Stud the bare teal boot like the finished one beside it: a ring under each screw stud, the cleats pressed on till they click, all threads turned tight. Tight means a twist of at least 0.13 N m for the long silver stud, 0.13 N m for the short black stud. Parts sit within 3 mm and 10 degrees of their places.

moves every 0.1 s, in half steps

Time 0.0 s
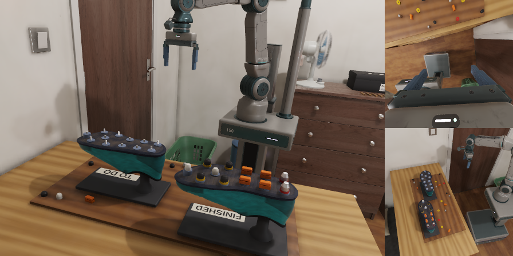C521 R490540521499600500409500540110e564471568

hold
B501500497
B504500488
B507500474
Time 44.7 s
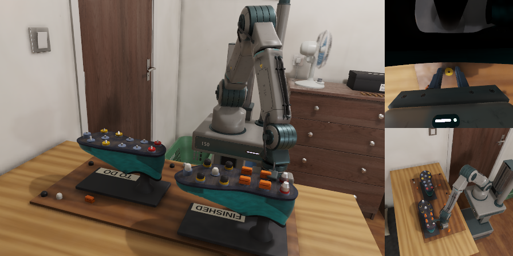C521 R561624412497599490403500524031e548495470

hold
hold
hold
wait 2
R493472505498502500500
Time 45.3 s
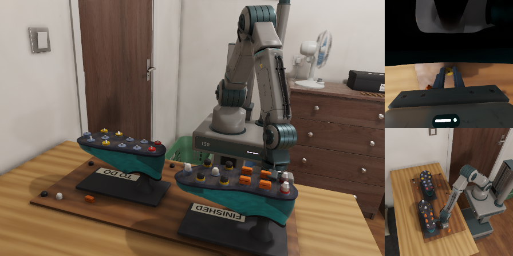C521 R561624412497599490403500524019e548495470

R483442510494504501500
R462422519492506501500
R442418523492506503500
R423416526494506503500
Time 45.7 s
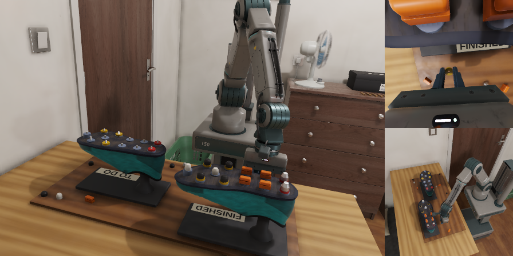C521 R554609415496599484404500528019e545485483

R410416525494504501500
R400420523496502500500
R396428519498502500500
R391434516498502500500
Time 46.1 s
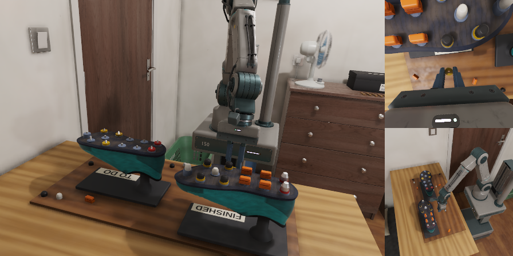C521 R533592420495598481405500530019e537477499

R387438516
R385444516
R383452515502498500500
R379460515
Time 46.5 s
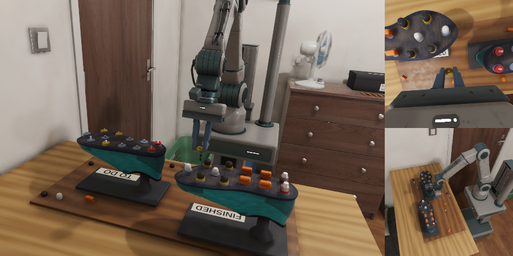C521 R508579423495598481404500530019e532475507

R375466518502498500500
R375474518504498500500
R375482518504496500500
R373490518504496500500e440520487
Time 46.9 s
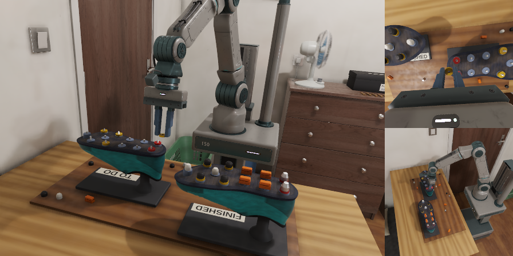C521 R481573427496599483404500528019e523477506

R371494518504498500500
R372500520506498499500
R375504518506498499500
R379504517504498500500
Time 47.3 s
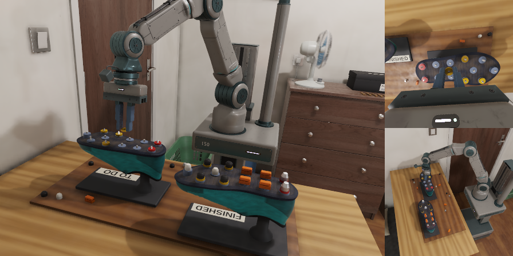C521 R453573431497599487403500526019e508484502

R387504518504498500500
R405506516
R427506511502498502500
R459502507
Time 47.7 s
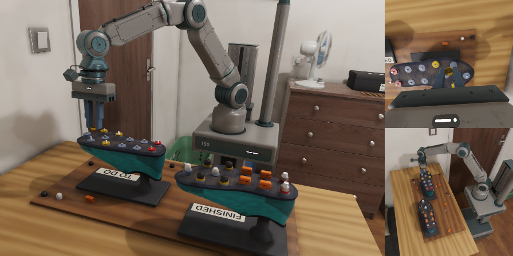C521 R434574434498599489403500525019e496492498

hold
R500498500500500500500
R502500500
R500504500
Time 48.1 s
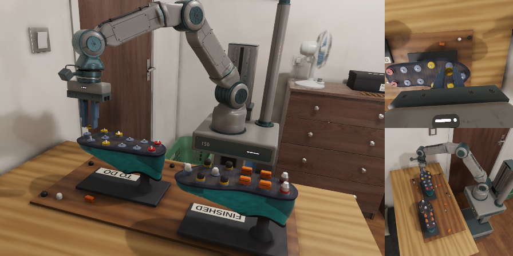C521 R430574435497599490403500524019e495493498

R502514500
R502526500
R500530498
R500524500
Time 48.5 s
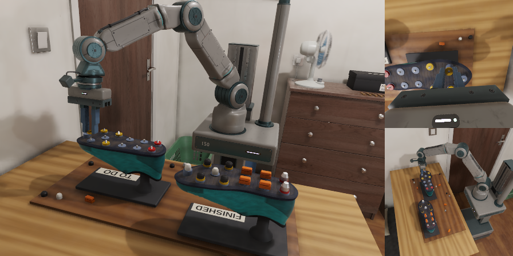C521 R430579434498599490403500524019e494494497

R500518500
R500516500
R500518500
R502520500
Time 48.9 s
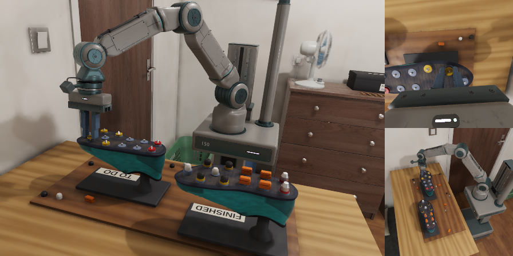C521 R430583435497599490403500524019e493495497

hold
R500502500
hold
hold
R500500500500500500510
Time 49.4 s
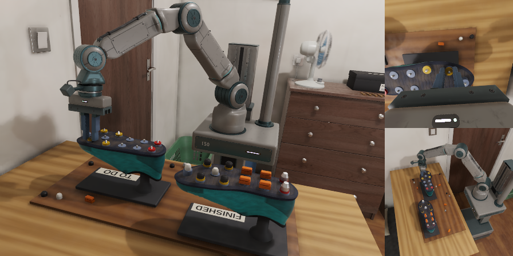C521 R430584435497599490403500524019e493495497

R500500500500500500509
hold
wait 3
R503482508
R508464519502500500500
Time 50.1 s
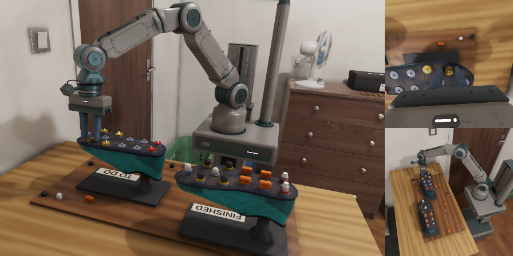C521 R430584435497599490403500524028e493494497

R515454538
R521458554504500500495
R527468567504500498500
R533480572504498498500
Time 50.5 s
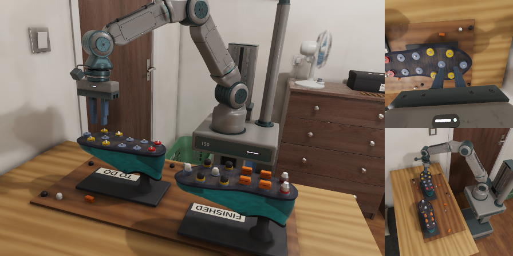C521 R435574446498600492403500524023e500487504

R536498576504496498500
R536514576506496499500
R535534570506496499500
R536552560504492498500
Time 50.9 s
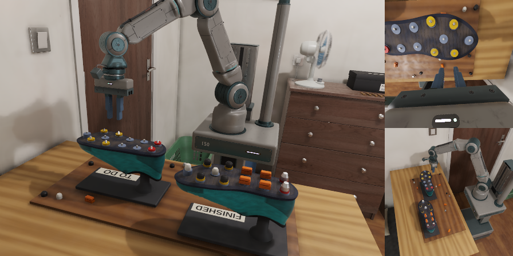C521 R442577462499600495402500521023e507480512

R534572548504490498500
R531588536504490500500
R529598525504490500500
R526600517504488500500
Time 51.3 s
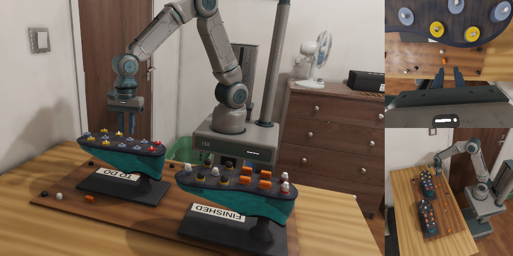C521 R449595470500600498401500514023e505481512

R524600511504488500500
R523594507502490500500
R519578504502492500500
R512560502502494500500
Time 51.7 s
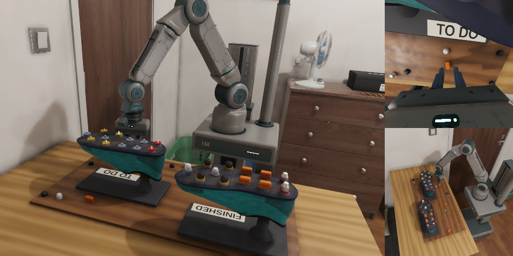C521 R454613472500600499400501506023e498487507

R506534501
R502512500
hold
hold
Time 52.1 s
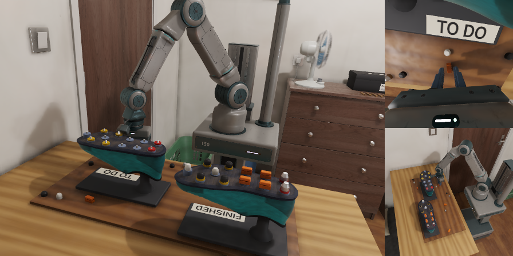C521 R455619472500600500400500505023e495489505

R500514500
R500528500
R500526500
R500512500
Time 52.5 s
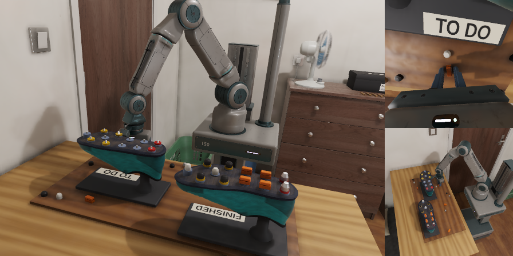C521 R455623472501600500400501505023e493492503

hold
hold
R500500498500500502477
hold
